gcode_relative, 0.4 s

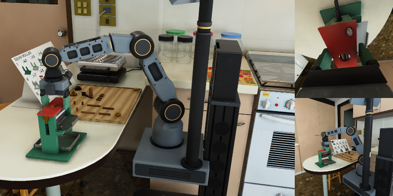R 485 207 943, 0 0 -100, -100 -2 0, 76. Base. Camera -53 1248 1436, 15 -91 -38, -98 -18 2

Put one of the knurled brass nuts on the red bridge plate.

G91 G1 X-0.3 Y-0.2 Z17.8
